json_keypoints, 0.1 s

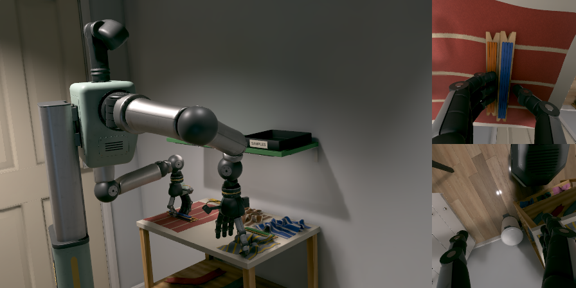R 348 -368 148, 0 0 -100, 0 100 0, 126, tips 0 -75 145, 23 74 147, 0 74 147, -23 74 147. L 398 313 32, 0 0 -100, -95 -33 0, 28, tips 0 24 145, 23 -22 147, 0 -22 146, -23 -22 146. Base. Camera -218 -1583 701, 39 90 -18, 91 -41 -6
{"right": {"points": [348.6, -368.6, 267.7, 348.3, -441.5, 147.5, 348.4, -295.4, 147.8], "thumb": [0.0, -75.3, 145.1], "index": [23.0, 73.6, 146.7], "middle": [0.0, 73.6, 146.7], "ring": [-23.0, 73.6, 146.7]}, "left": {"points": [398.0, 313.8, 152.5, 375.4, 305.4, 32.5, 420.9, 321.1, 32.4], "thumb": [0.0, 24.2, 145.1], "index": [23.0, -22.0, 146.8], "middle": [0.0, -21.6, 146.3], "ring": [-23.0, -22.1, 146.4]}, "base": [0.0, 0.0, 0.000]}

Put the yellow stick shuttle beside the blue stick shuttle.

{"right": {"points": [348.4, -368.6, 267.7, 348.3, -441.5, 147.6, 348.4, -295.4, 147.8]}, "left": {"points": [398.1, 313.5, 152.6, 373.8, 304.4, 32.5, 423.1, 321.6, 32.6], "thumb": [0.0, 26.9, 145.0], "index": [23.0, -24.4, 146.8], "middle": [0.0, -23.9, 146.3], "ring": [-23.0, -24.5, 146.4]}}
